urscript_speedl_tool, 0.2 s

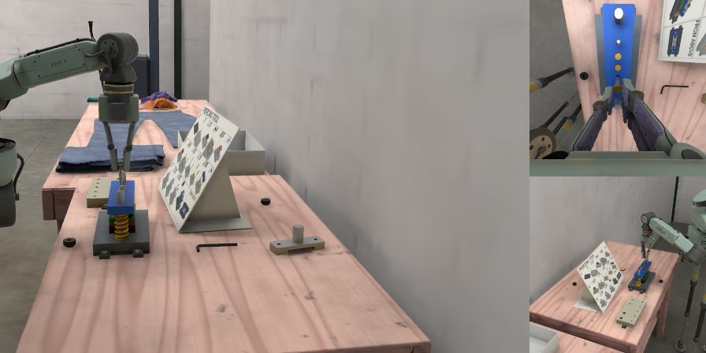R -310 309 1281, 0 100 0, 98 0 21, 12. Base. Camera 497, 1 25 97, 100 -4 0

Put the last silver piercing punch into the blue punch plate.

speedl(in_tool([-0.004, 0.004, 0.019, 0.00, 0.00, 0.00]), a=5)
rq_move(238)
set_base([0.000, 0.000, 0.00])
